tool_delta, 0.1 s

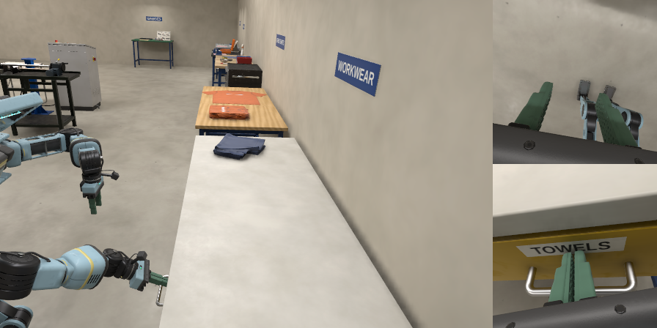R -244 878 957, 82 53 20, 23 0 -97, 3. L -568 733 1205, 0 100 1, 9 1 -100, 54. Base. Camera 1614, 2 39 92, 100 -5 0

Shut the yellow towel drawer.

R504503507499500500504 L501500500 B500500500
